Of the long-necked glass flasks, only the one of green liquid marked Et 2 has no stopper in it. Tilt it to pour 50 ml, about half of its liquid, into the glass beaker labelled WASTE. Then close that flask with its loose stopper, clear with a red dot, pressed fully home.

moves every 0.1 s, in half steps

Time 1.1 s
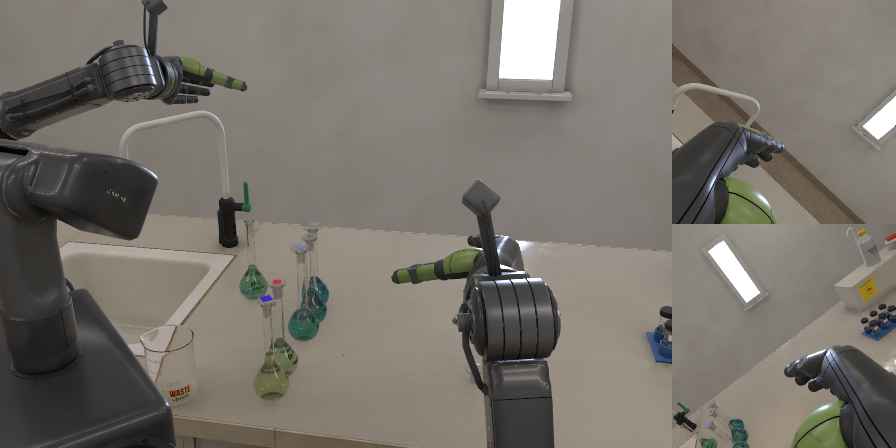C523 R529590435445534576580498560096t515488623i521606624m504606625r487607622l472604602e535647357 L454561546579532552555498417096t515512623i521394624m504394625r487393622l472396602e360576504

R498498496 L498498496
hold
Li501500500r500511501l500502501
R499498498 Li502500500m501500500r500542494l502524507
Lm502500500r502564467l506554496
Li502500500r503552448l507562468
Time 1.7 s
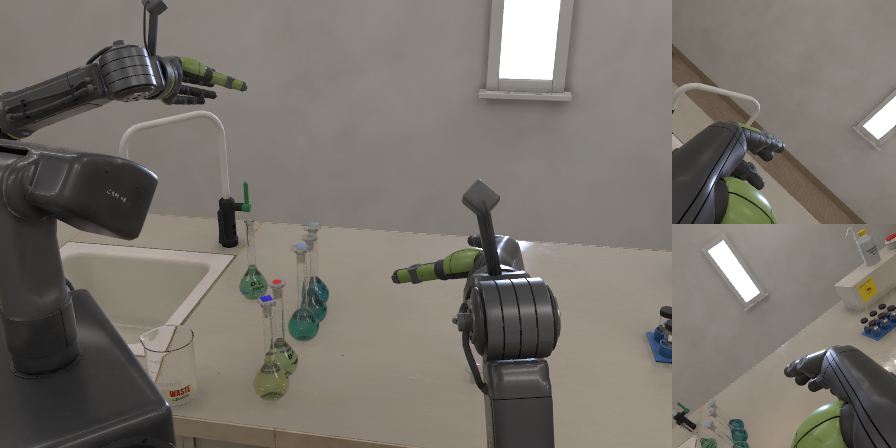C523 R530590435445534576580498560096t515488623i521606624m504606625r487607622l472604602e535647357 L454561546579532552555498417096t515512623i523395624m505394625r488436614l474422609e360576504

Lr502525456l504538454
Ll502512462
Lr500500495l500500484
Lr500499495l501500494
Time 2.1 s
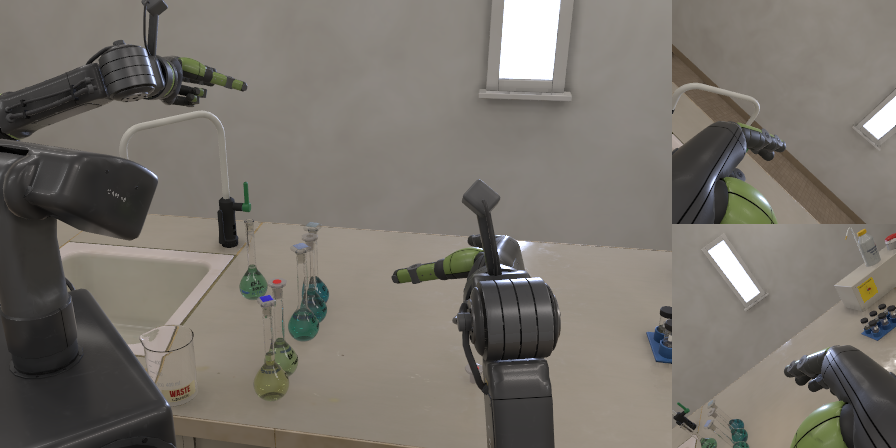C523 R530590435445534576580498560096t515488623i521606624m504606625r487607622l472604602e535647357 L454561546579532552555498417096t515512623i524395624m506394625r490461570l479461562e360576504

L499498498l500500498
L498500505
L498504514502498499500
L497510526e496504500
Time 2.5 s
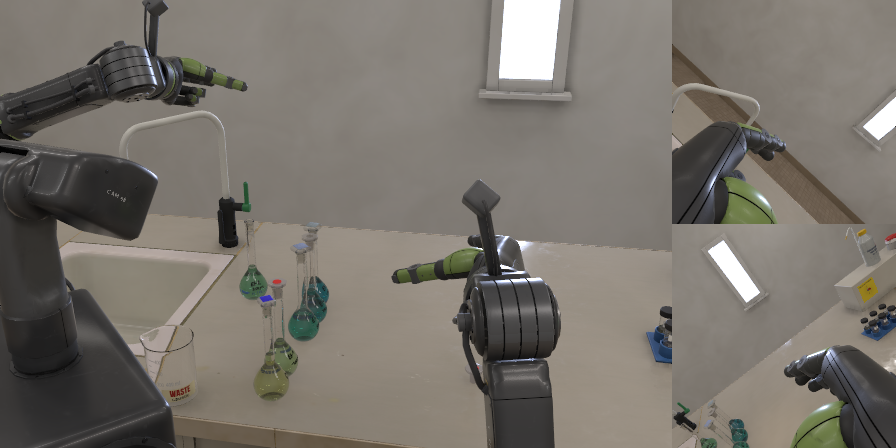C523 R530590435445534576580498560096t515488623i521606624m504606625r487607622l472604602e535647357 L453561548579532552556498417096t515512623i524395624m506394625r490460566l478461560e360576504

L497514537501498497500e493506499
L495518545503496496500e494508501
L493528554504496498500e491514504
L490536562504496498500e492516506
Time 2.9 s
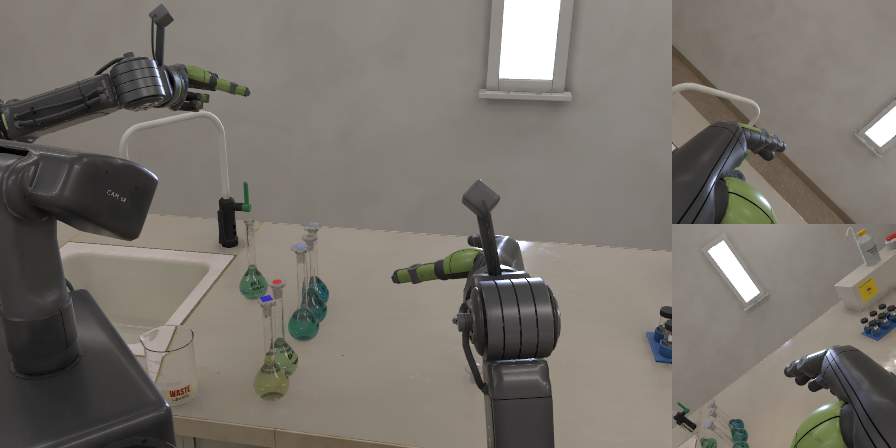C523 R530590435445534576580498560096t515488623i521606624m504606625r487607622l472604602e535647357 L453566558578530554557498418096t515512623i524395624m506394625r490460566l478461560e359578505

L487544566504498500500e492518506
L484554569e489520505
L483562570504498503500e490520507
L482572569504500505500e493522508
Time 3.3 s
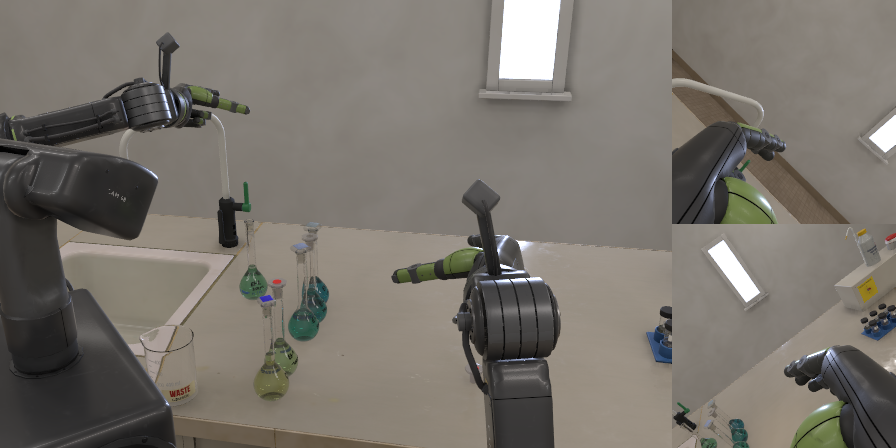C523 R529590435445534576580498560096t515488623i521606624m504606625r487607622l472604602e535647357 L450578575578529556558501419096t515512623i524395624m506394625r490460566l478461560e357583506

L479584563503502507500e490524507
L478594557501504511500e489524505
L478602551499506512500e492524506
L478608542497510512500e492526506
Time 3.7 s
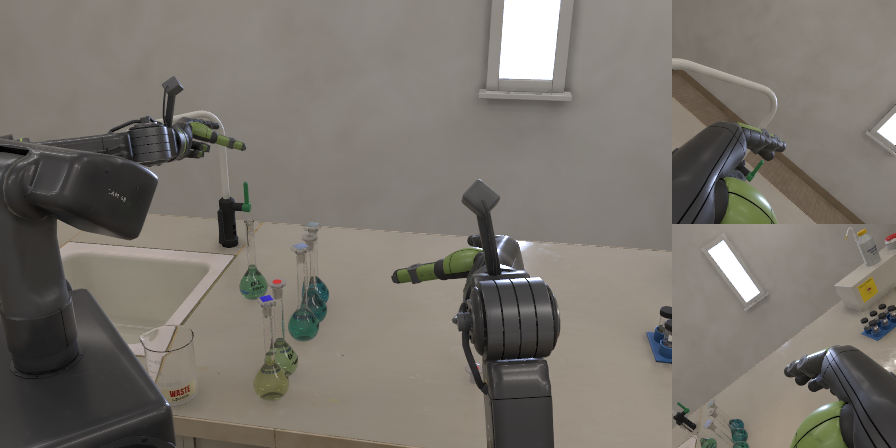C523 R530590435445534576580498560096t515488623i521606624m504606625r487607622l472604602e535647357 L445599588577534553555505417096t515512623i524395624m506394625r490460566l478461560e355588508

L475614532495512513500e492524506
L475616523493512514500e494524507
L477618511493514514500e494524505
L476616500492514515500
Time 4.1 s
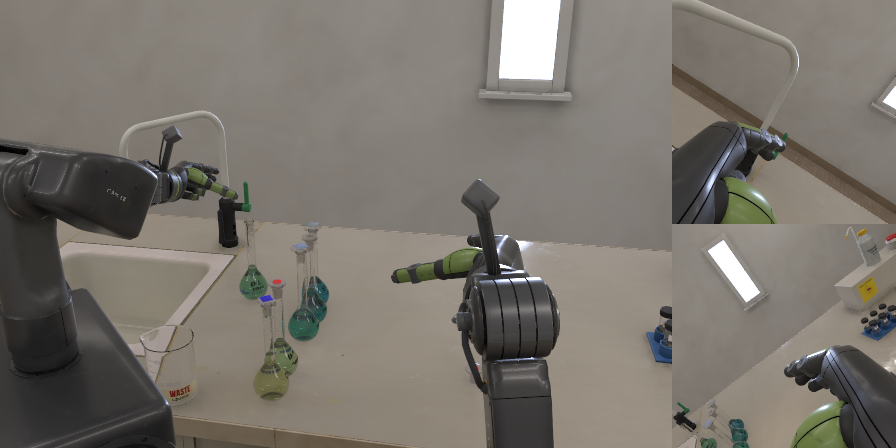C523 R529590435445534576580498560096t515488623i521606624m504606625r487607622l472604602e535647357 L440626594578544544546507411096t515512623i524395624m506394625r490460566l478461560e353594509

L477610493490514516500
L479602488489514514500
L479592483488514512500
L482580480490512511500
